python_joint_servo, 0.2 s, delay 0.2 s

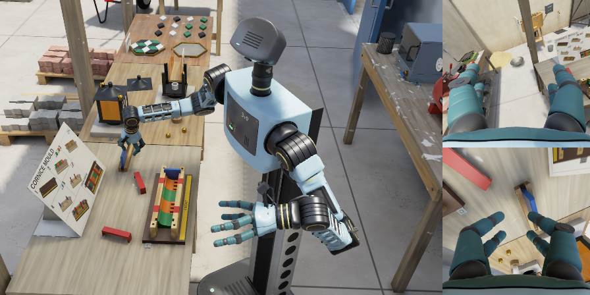R joints -13 39 17 89 25 -84 40, 336 -564 133, -1 -27 -96, 61 -76 21, 36, tips 19 -26 131, 19 26 131, -19 26 131, -19 -26 131. L joints -18 38 65 133 -76 76 -134, 387 366 579, 82 -52 -24, -57 -75 -33, 112, tips 19 66 131, 19 -66 131, -19 -66 131, -19 66 131. Torso joints 872. Base. Camera 748 982 1368, -39 -68 -62, -88 47 3
right.servo_j([-0.232, 0.673, 0.303, 1.560, 0.435, -1.470, 0.694])
right.gripper.move(0.036)
right.move_thumb(0.019, -0.026, 0.131)
right.move_index(0.019, 0.026, 0.131)
right.move_middle(-0.019, 0.026, 0.131)
right.move_ring(-0.019, -0.026, 0.131)
left.servo_j([-0.322, 0.660, 1.131, 2.329, -1.319, 1.318, -2.343])
left.gripper.move(0.112)
left.move_thumb(0.019, 0.066, 0.131)
left.move_index(0.019, -0.066, 0.131)
left.move_middle(-0.019, -0.066, 0.131)
left.move_ring(-0.019, 0.066, 0.131)
torso.move(0.872)
base.move(0.000, 0.000, 0.000)

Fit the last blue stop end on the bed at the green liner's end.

right.servo_j([0.122, 0.796, 0.016, 1.134, 0.461, -1.457, 0.281])
right.move_index(0.019, 0.027, 0.131)
